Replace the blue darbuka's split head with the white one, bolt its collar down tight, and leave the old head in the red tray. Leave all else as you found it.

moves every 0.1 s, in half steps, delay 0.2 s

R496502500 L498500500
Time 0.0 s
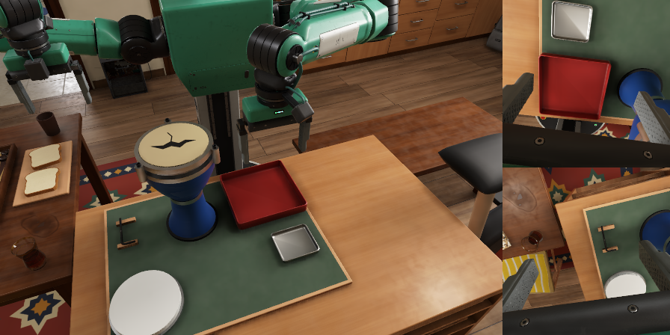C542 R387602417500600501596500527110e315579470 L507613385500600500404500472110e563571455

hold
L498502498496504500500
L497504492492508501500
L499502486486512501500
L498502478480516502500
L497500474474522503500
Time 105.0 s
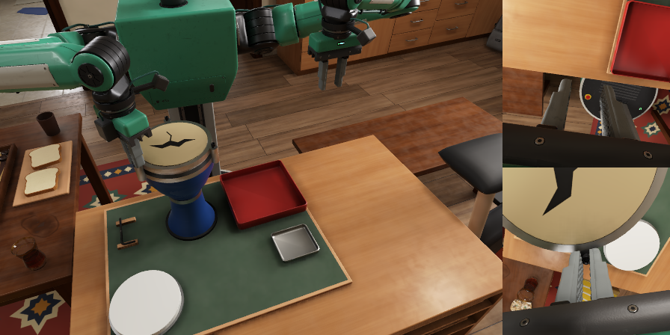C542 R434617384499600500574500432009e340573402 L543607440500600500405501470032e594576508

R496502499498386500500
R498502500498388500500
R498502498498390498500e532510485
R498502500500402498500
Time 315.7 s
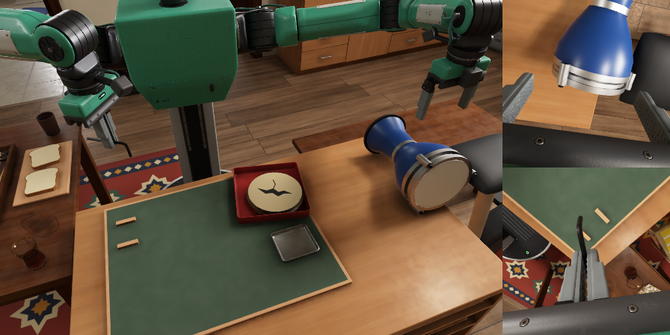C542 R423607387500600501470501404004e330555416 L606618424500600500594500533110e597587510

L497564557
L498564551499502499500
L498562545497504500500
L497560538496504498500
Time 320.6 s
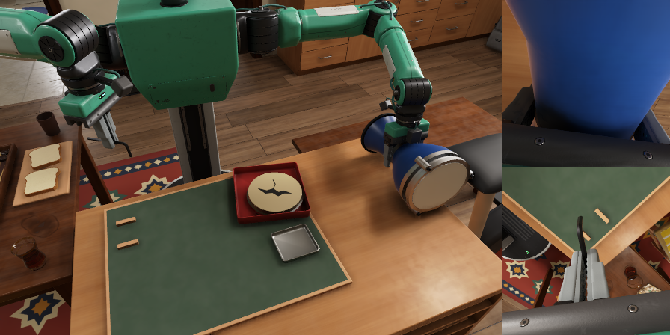C542 R423607387500600501470501405004e330555416 L604674443505598481597500525083e595603544

L458480478486506497500
L457478477485506495500
L458478478483506496500
L459474476482504498500
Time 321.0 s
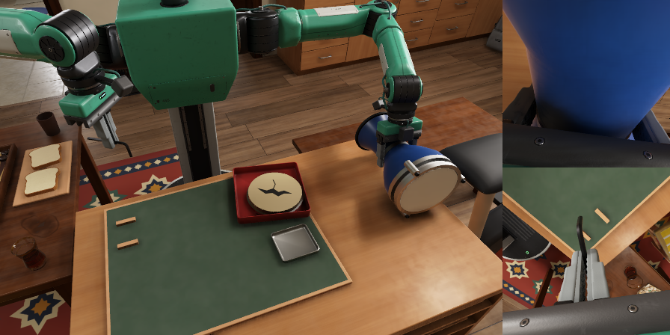C542 R423607387500600501470501405004e330555416 L597671439506596474598500522082e595603544

L461476481482504498500
L464478484483504496500
L474482489486502497500
L480484493
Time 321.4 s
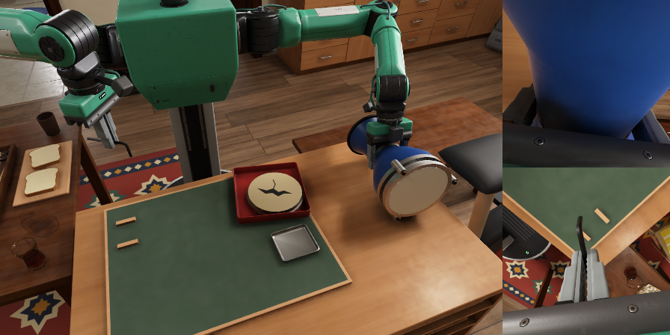C542 R423607387500600501470501405004e330555416 L589669434506594466598500518082e596603543

hold
hold
hold
R494498503500488500500 L494486500490504498500
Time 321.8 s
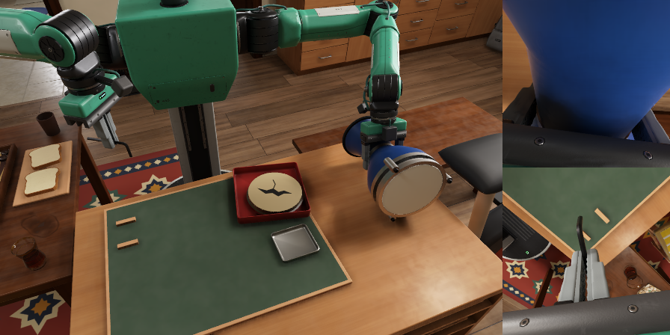C542 R423607387500600501470501405004e330555416 L586668432507593463598500518082e596603542

R492496500500478500500 L494480497486506499500
R490492498500474500500 L492472494480508499500
R489488497499474499500 L489466491475510499500
R487486495499472499500 L488462490472514499500
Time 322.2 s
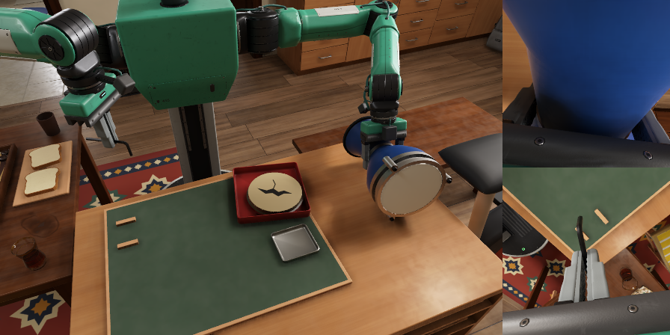C542 R423607387500600501478501402004e330555415 L586667432505592460599501515082e596603543

R487484495500472500500 L488460490472516499500
R486482494500474500500 L488460490472516499500
R485482492500474500500 L488462490472514499500e485512540
R483482491500474500500e526486493 L488460490470514500500e487514536
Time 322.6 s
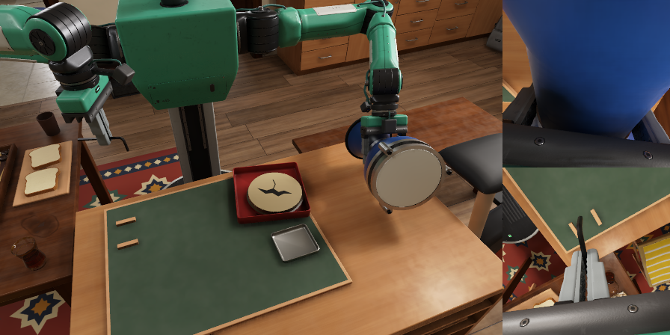C542 R421604386500600501498501400004e329557415 L584662429501584446600502504082e594604549

R483482491500474500500 L485460489472514502500e487510533
R483484491499472499500 L483460491472516502500e487508531
R484486488499472499500 L482464492474518502500
R482488486500474500500 L476466492476520506500
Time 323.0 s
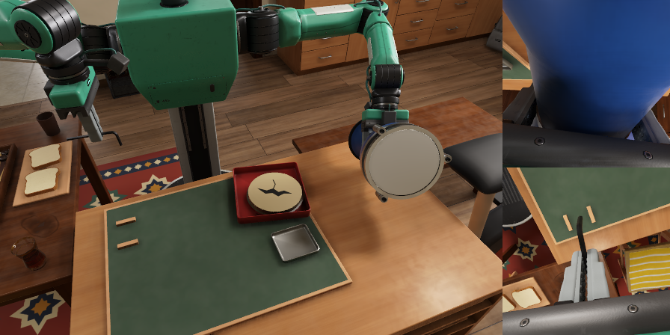C542 R419600384500600501517501402004e328557416 L582655426494573432600501492082e592605555

R482488486500474500500 L472468493477520507500
R481490485500474500500 L472470496478522509500
R481490485497474500500 L469470496478524509500
R479490486497472500500 L468472497480524510500
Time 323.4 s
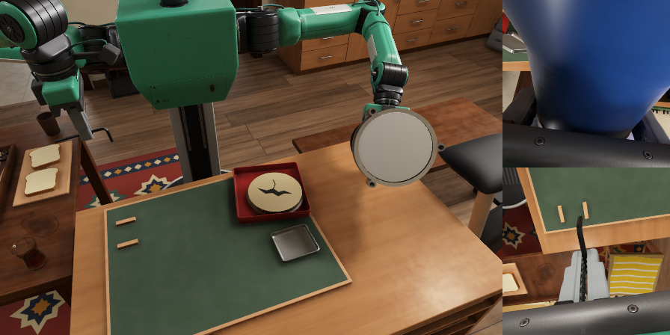C542 R417597381500600501534501406004e327558415 L579650424482563425598502478082e591607558

R479490486500472500500 L469470496480522510500
R482492486500474500500 L468472497480522510500
R484492488500474500500e527488488 L468472497480524510500
R486494491500474500500e526488490 L469472499481524512500e503522489
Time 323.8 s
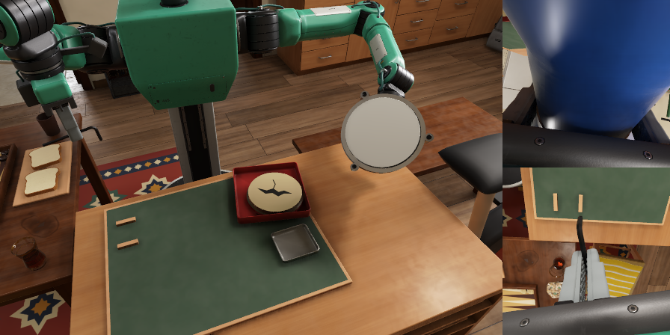C542 R413594377500600500555500416004e326560415 L573645423462549422591504458082e591608558

R489496494499472499500e527490488 L467470500481524512500
R492498497499470499500 L467470500483524511500
R493498498500466500500 L466472501484526509500e511488474
R493500501500458500500 L462474500485526511500e513480467
